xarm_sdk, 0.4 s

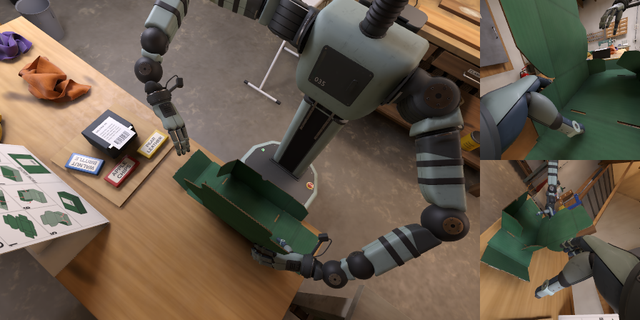R 497 -255 171, 23 24 -94, 21 93 29, 81, tips 12 -11 103, 18 89 104, 3 90 105, -11 90 102. L 522 136 29, -16 -72 -67, -78 51 -36, 80, tips 15 7 103, 17 -82 106, 3 -89 105, -11 -90 102. Base. Camera 710 69 805, -41 -21 -89, -63 77 11
right.set_servo_cartesian([496.9, -254.9, 171.5, 162.9, 9.5, 164.2])
right.set_gripper_position(850)
right.move_thumb(12.5, -10.6, 103.2)
right.move_index(17.9, 88.7, 104.0)
right.move_middle(3.2, 89.8, 105.2)
right.move_ring(-10.5, 90.5, 102.4)
left.set_servo_cartesian([522.4, 135.9, 29.0, -151.5, -40.0, -142.6])
left.set_gripper_position(846)
left.move_thumb(15.1, 7.2, 103.0)
left.move_index(17.5, -82.0, 105.9)
left.move_middle(3.1, -89.3, 105.0)
left.move_ring(-10.9, -89.9, 102.4)
base.move(0.0, 0.0, 0.0)

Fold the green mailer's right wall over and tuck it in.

right.set_servo_cartesian([495.9, -242.9, 118.2, 158.4, 10.9, 170.6])
right.move_thumb(12.3, -9.9, 103.4)
right.move_index(17.8, 89.4, 104.5)
right.move_middle(3.3, 89.3, 105.1)
left.set_servo_cartesian([520.5, 134.0, 23.9, -151.0, -39.9, -142.9])
left.set_gripper_position(804)
left.move_thumb(8.8, 5.2, 102.8)
left.move_index(17.4, -77.0, 107.0)
left.move_middle(3.1, -89.4, 105.0)
left.move_ring(-10.8, -89.7, 102.5)
